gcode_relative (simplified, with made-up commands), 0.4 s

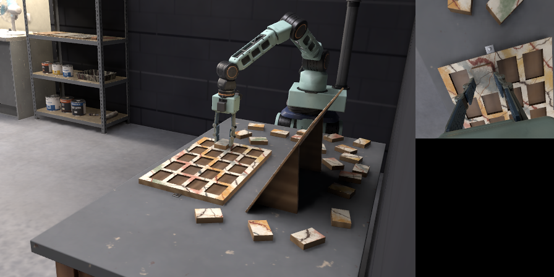R 571 -296 48, -1 0 -100, 14 99 0, 50. Base. Camera 2089 94 599, -90 -27 -33, -30 95 4

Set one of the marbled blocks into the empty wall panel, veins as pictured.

G91 G1 X0.3 Y0.2 Z-7.3 A0.0 B0.0 C0.0 S44.9
